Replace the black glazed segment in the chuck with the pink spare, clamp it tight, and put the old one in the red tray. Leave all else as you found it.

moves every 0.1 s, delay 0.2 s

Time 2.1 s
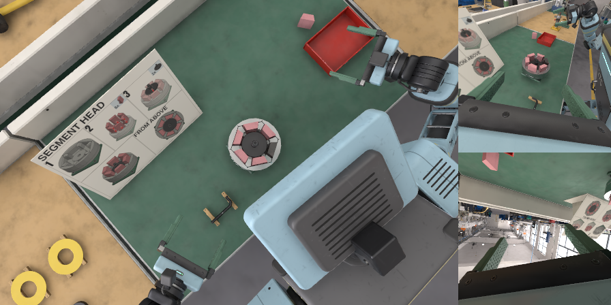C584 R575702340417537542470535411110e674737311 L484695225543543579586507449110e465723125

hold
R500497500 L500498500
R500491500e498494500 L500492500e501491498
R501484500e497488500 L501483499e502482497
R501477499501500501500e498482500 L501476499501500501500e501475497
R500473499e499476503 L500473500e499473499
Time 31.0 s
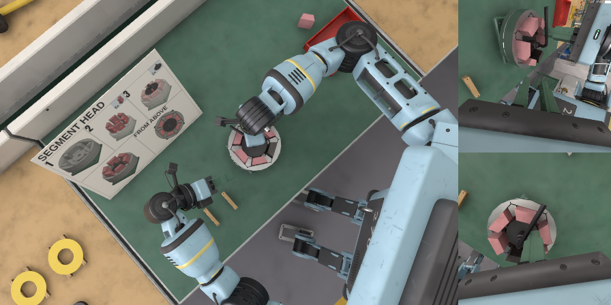C584 R515732290500600499482501598000e576687335 L502720258579550536548414516020e509695179

R528500472
R538500487
R539500507
R532501524
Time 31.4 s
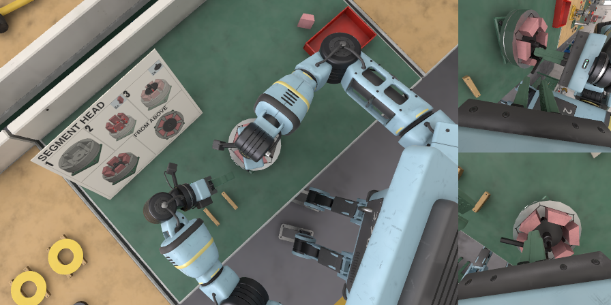C584 R517732275500600500482500598000e569688330 L502720257579550536548414516020e509695179

R516500536
R498500540
R479500534
R465500523
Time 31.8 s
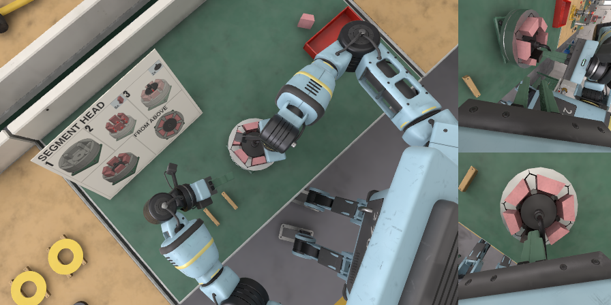C584 R529732285499600499482501598000e584687339 L502719257579550536548414516020e509695179

R460499502
R463499483
R477499467
R494499459
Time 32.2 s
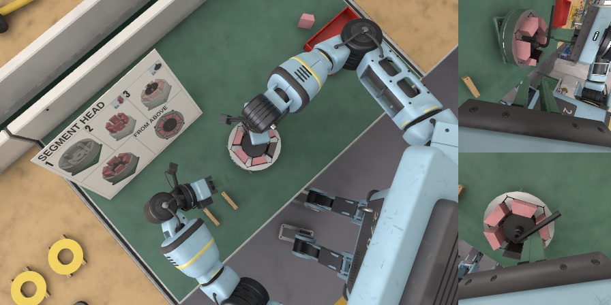C584 R518732292500600499482501598000e579687337 L502720258579550536548414516020e509695179

R514499463
R529500472
R538500491
R539500510
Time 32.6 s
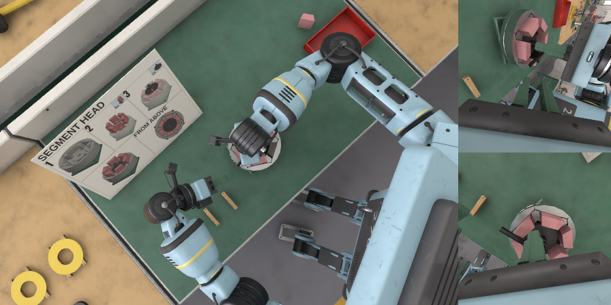C584 R516732276500600500482500598000e569689330 L502720257579550536548414516020e509695179

R529500528
R514500538
R494500539
R477500534
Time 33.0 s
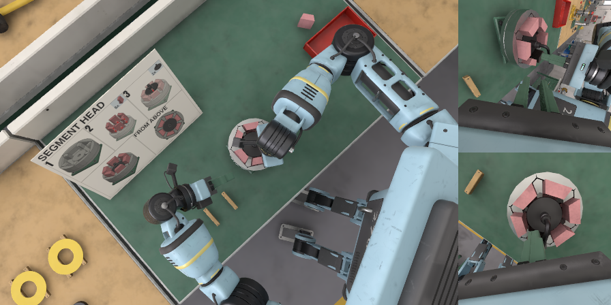C584 R528732279499600500482500598000e579688336 L502720257579550536548414516020e509695179

R464500518
R459500499
R466499480
R478499466
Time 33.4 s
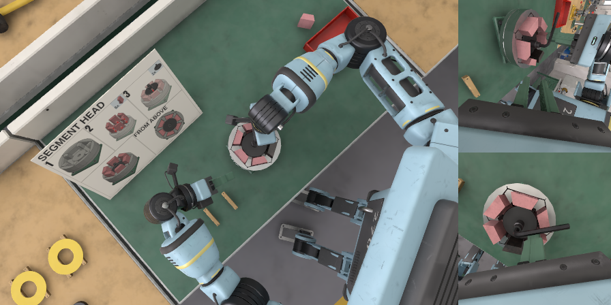C584 R521732292500600499482501598000e581687338 L502720257579550536548414516020e509695179

R498499461
R516499463
R531499476
R539500492
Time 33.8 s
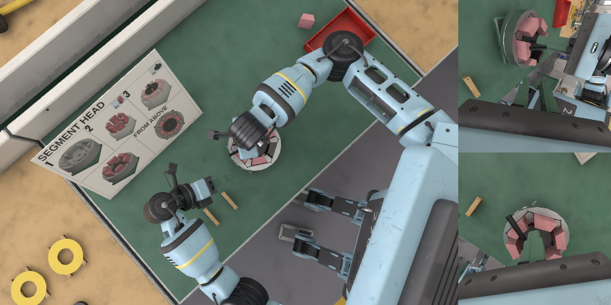C584 R512732281500600500482500598000e569688330 L502720257579550536548414516020e509695179

R536500513
R529501529
R511500538
R492500539
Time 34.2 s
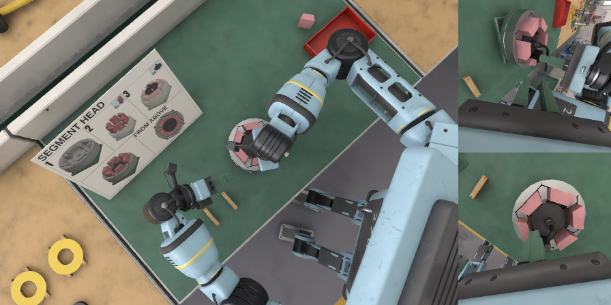C584 R526731276499600500482500598000e575689334 L502720257579550536548414516020e509695179

R474500531
R462500517
R461499495
R467499477
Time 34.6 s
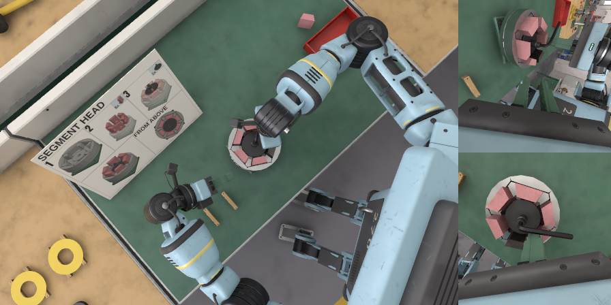C584 R525732291500600499482501598000e583687339 L502719257579550536548414516020e509695179

R482499465
R499500460e479501485
R514499467
R523499477
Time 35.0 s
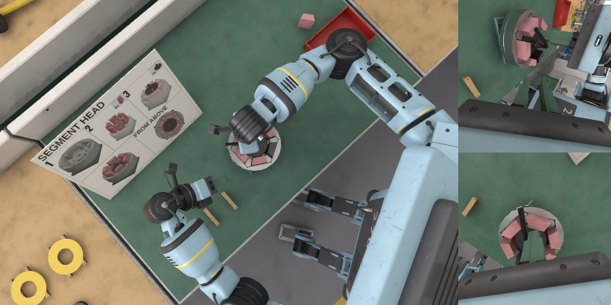C584 R512731282500600500482500598000e569688330 L502720257579550536548414516020e509695179

R523500488
R518501495
R510500499
hold
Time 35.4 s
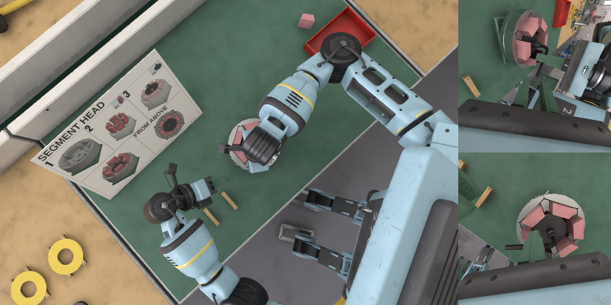C584 R519731273499600500482500598000e569688330 L502719257579550536548414516020e509695179

hold
R499496500
R497491499500500500514 L501500500
R496483500500501501506e496486501 L505501502
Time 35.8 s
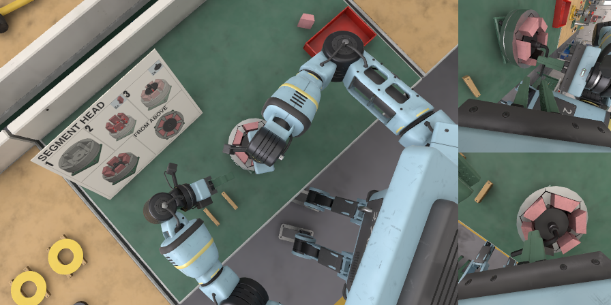C584 R522731273500600500482500598000e570689331 L502720257579550536548414516020e509695179

R497480504499504501517e501480506 L510503505500501500500
R507485518496511503500e522485519 L520506509500502500500
R519494533492517505519 L530509514500502500500
R527499541490521505500 L537511518499502500500
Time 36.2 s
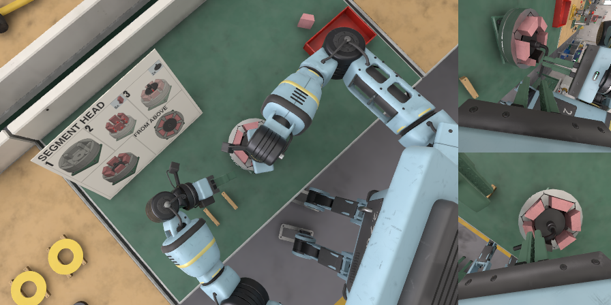C584 R520724274498600499486501599017e573682334 L505720259579550535548414516020e510697179

R528498542490521505504 L539510519499503501500
R526499541490521504500 L533511515
R526499540489521503500 L525510510500501500500
R525499538489520503500 L518509507
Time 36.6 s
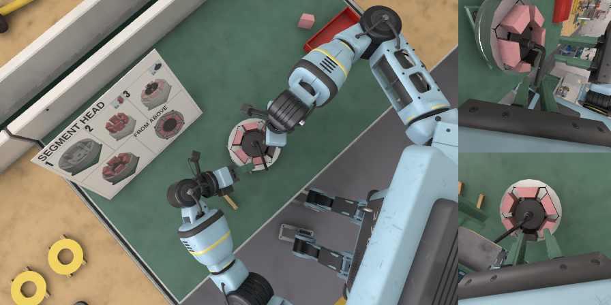C584 R532723291488598487516515597033e601680347 L520725266580551532549414515020e514704181

R523498536489518502500 L514508506
R517499527492513501500 L508505503
R510499517495508501500 L503502501500500500480
R505500508497504500500
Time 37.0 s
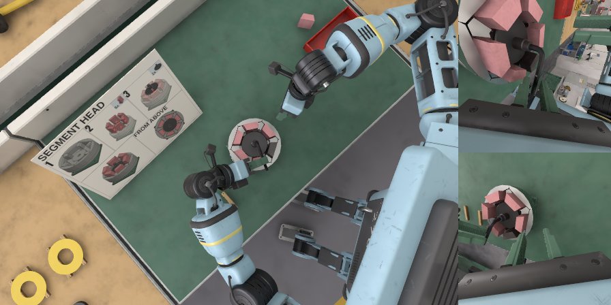C584 R541723306480595477540529587033e622675349 L527728269580551531549414514020e516707182

hold
L499500500
hold
hold
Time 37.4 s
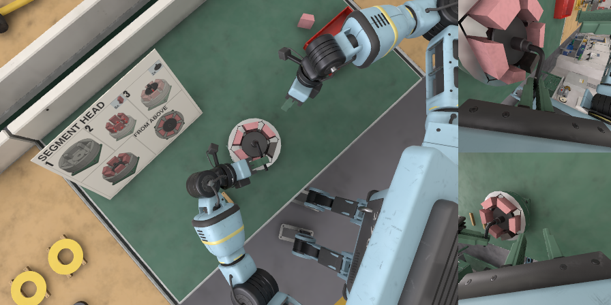C584 R544722310478594473546534582033e629672349 L528729269580551531549414514007e516707182

L499500500500501500500
L500499500
L500499500500501500500
hold
L500498500
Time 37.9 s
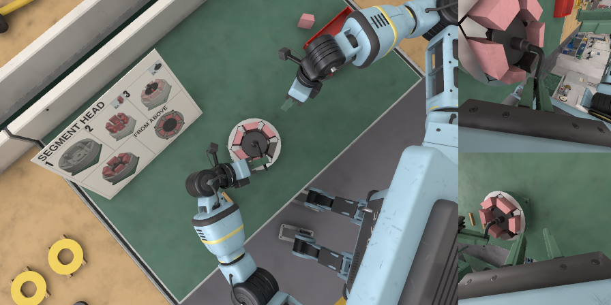C584 R544722310478594474546534582033e629672349 L528729269580551531549414514007e516707183

L500496500
L500494500
L500494500
L500496500
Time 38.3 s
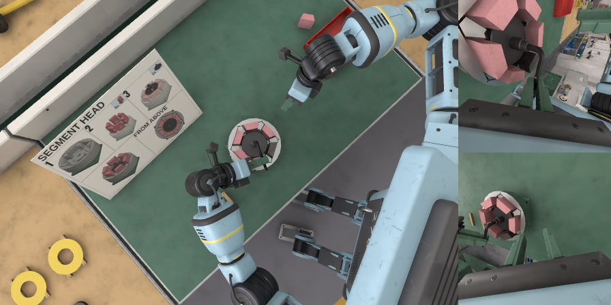C584 R544722310478594474546534582033e629672349 L528728269581551530549414513007e516706183

L500498500
hold
hold
R497500496502500499500 L500494500
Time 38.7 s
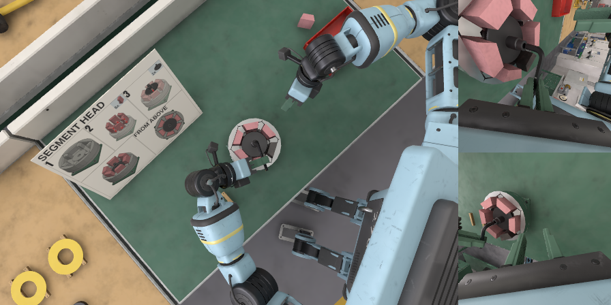C584 R544722310478594474546534582033e629672349 L528726269581551530549414513007e516705183

R492500491503500498500 L499486499
R485501482505500496500 L492480493500498500500
R479501475507500494500e451515499 L483478486500496500500
R474501469508500493500 L472482478500493500500e489500477
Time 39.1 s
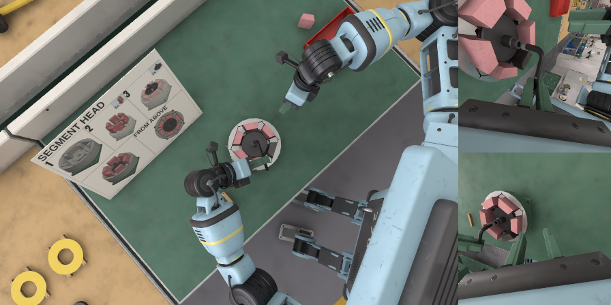C584 R541723306481596478547529583033e621675349 L527721268580551531549414514007e514704181

R472501467509500493500 L465487472500491500500
R472502466510500492500 L462491468500490500500
R473500467510500492500 L462489468500490500500
R477502472508500493500 L462490469500490500500
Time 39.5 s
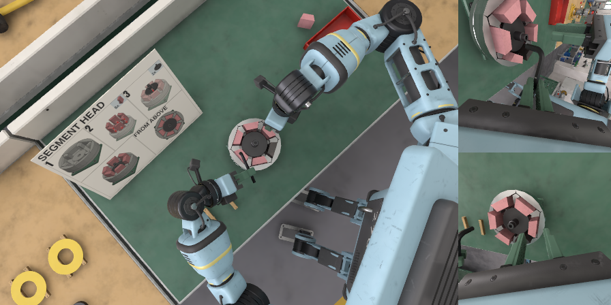C584 R529723293492599490549512586033e593682344 L513715257575551541548414520007e509704169

R482505478506500495500 L462491470500490499500
R490506488504500498500 L464491471500491499500
R497506496 L467491473500492500500
L476493480500494500500
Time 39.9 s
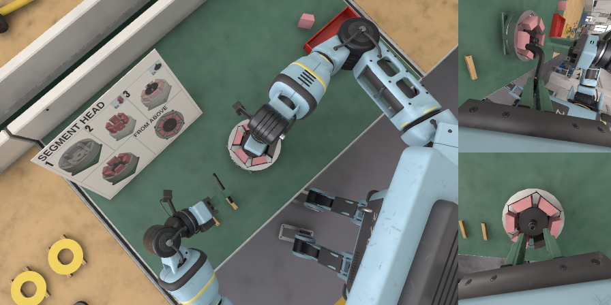C584 R521725283500600500550500587033e575683336 L497711244569551551543414527007e505702157

L485496488500496500500
L493498495
L498499499
hold
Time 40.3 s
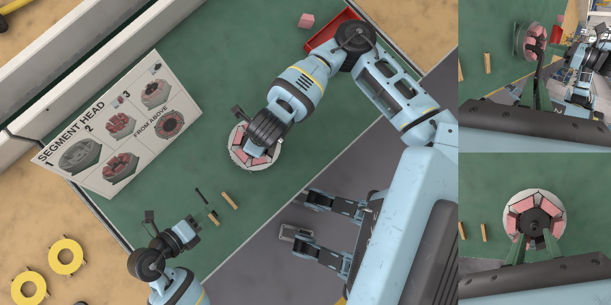C584 R521726283499600500550500587033e576684336 L489708238565551556542414530007e504700152

hold
R500505500
R500510500500500499503
R500517500
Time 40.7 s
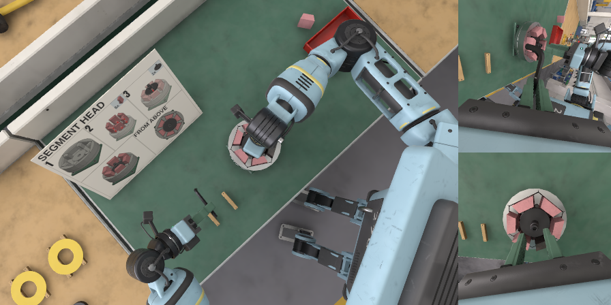C584 R521726283499600500550500587033e576684336 L489708238566551556542414530007e504700152

R500522500
R501525500500500500496
R500522500
R500516500
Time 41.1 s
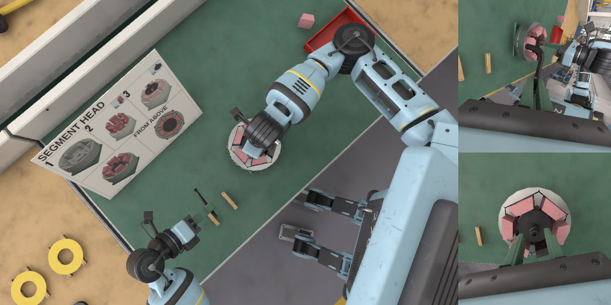C584 R521734283501600500550499587036e576687335 L489709238566551556542414530007e504700152

R500510500
R500505500
R500502500
hold
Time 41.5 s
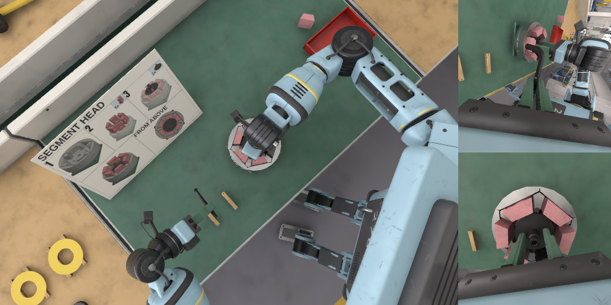C584 R521740283500600500550500587032e577690335 L489708238566551556542414530007e504700152

R500500500500500500467
hold
hold
hold
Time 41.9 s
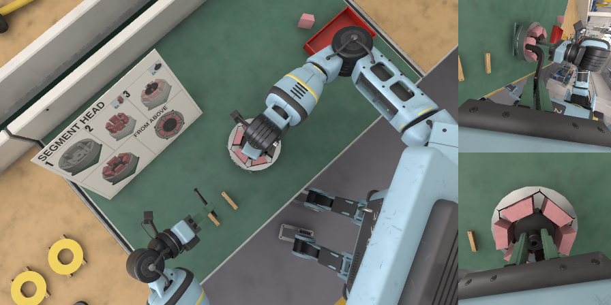C584 R521740283500600500550500587020e577690335 L489708238566551556542414530007e504700152

hold
R500497500
R500496500500498500500
R500495500500487500500
R500495500500474500500
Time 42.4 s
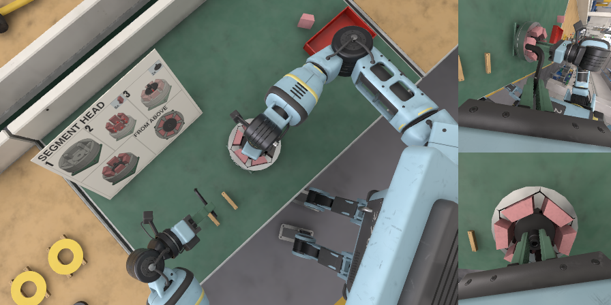C584 R521740283500600500549500587019e577690335 L489709238566551556541414530007e504700152

R500495500500462500500
R500495500501455500500
R500495500501458500500
R500497500501466500500
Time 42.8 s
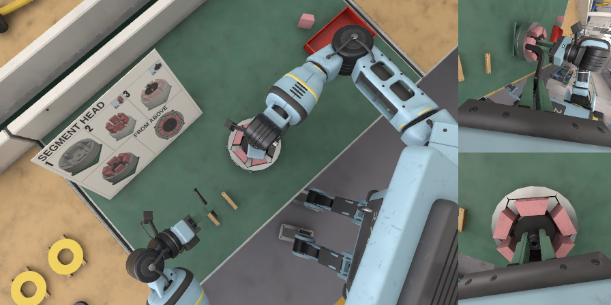C584 R521740283500600500499500600019e577689335 L489708238566551556542414530007e504700152

R501500500500480499500
hold
hold
hold
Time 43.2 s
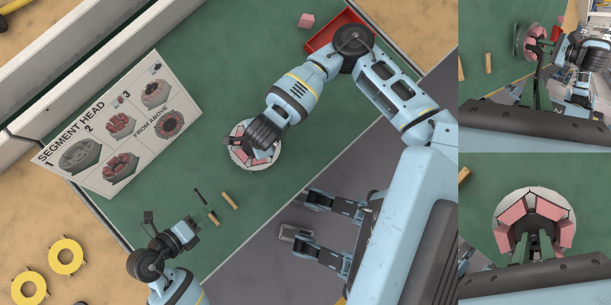C584 R521739283501600500467500595019e577687336 L489709238566551556542414530007e504700152

R500491500
R500482500
R500472500
R501470499
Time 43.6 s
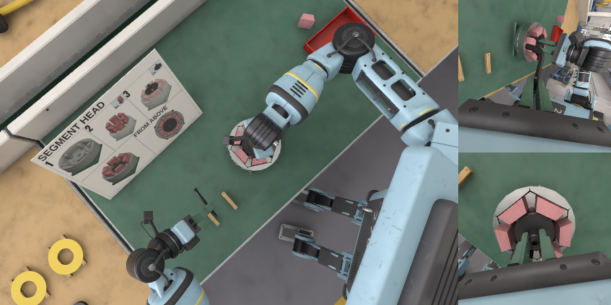C584 R521737283501600500468500595019e577687336 L489709238566551556542414530007e504700152

R500475499
R500484500
R500492501
R500497500
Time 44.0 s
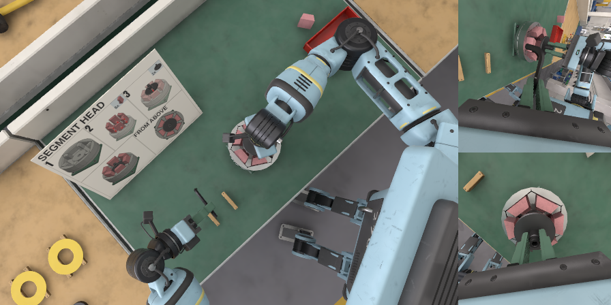C584 R521727283501600500468500595019e575682336 L489708238566551556542414530007e504700152

hold
hold
R501498504500506500500e503496503
R503498509500515500500e507496505
R505498516500528500500e513498508
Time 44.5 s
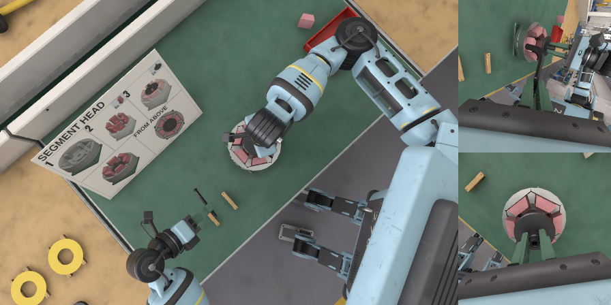C584 R521726284501600500471500596019e576681336 L489709238566551556542414530007e504700152

R506498522500538501500e518499510
R507499527500545501500e521499511
R507499528499547500500e522498511
R508498528499549500500e522497510
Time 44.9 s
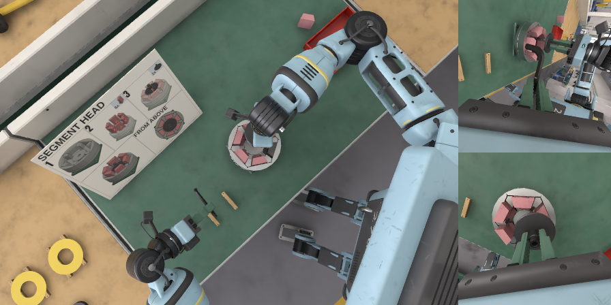C584 R523725291500600500514500599019e580681339 L489709238566551556542414530007e504700152

R508498528500549500500e522497509
R508498529500549500500e521497508
R507498529500549500500e520498507
R507498528500549500500e520497507
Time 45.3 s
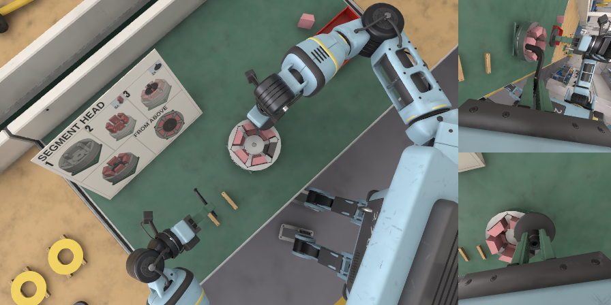C584 R527725303500600500576500565019e590680343 L489708238565551556542414530007e504700152

R507498527500549501500e520496506
R507503525500544501500e518498505
R506509521500537500500e515500503
R504522514500524499500
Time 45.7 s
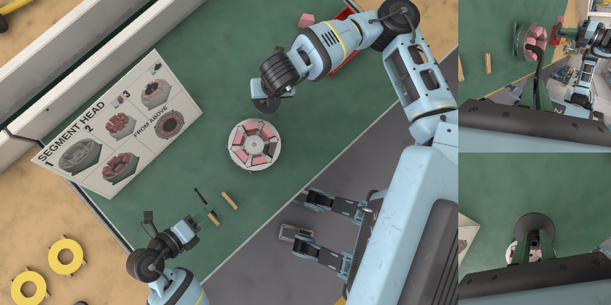C584 R530725317499600500600501491019e600678347 L489708238566551556542414530007e504700152

R501531507500513500500
R501540502
R500541500
R500538499
